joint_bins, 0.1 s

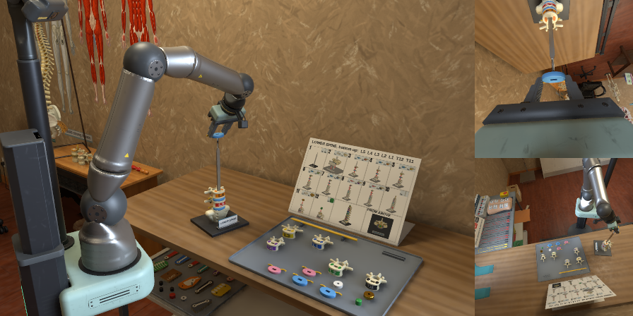R joints 33 16 48 102 29 64 -93, 485 190 349, -4 61 -79, -100 -7 0, 45. Torso joints 477. Base. Camera -198 -1058 754, 49 81 -33, 85 -52 -1

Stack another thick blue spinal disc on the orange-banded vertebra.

128 128 128 128 128 127 128 89 128 128 128 128
